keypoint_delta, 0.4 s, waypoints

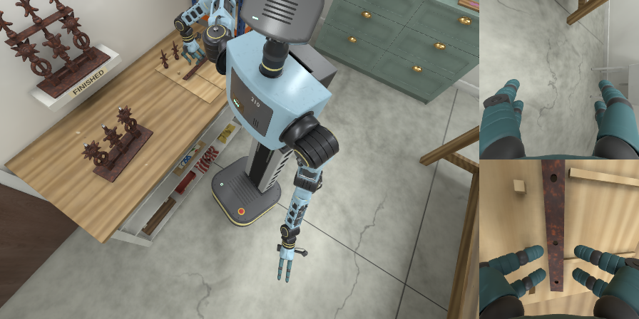R -181 938 1040, 19 97 -12, 83 -22 -52, 36, tips 19 -26 111, 19 26 110, -19 26 111, -19 -26 111. L 307 1209 -8, 2 70 -72, -38 -66 -65, 112, tips 19 66 131, 19 -66 131, -19 -66 131, -19 66 131. Base. Camera 1827, 6 90 43, 100 -7 0

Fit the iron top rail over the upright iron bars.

R502541499496501502503498497t500501499i500501500m500500500r500499500 L500500500500500500500500500r500500500
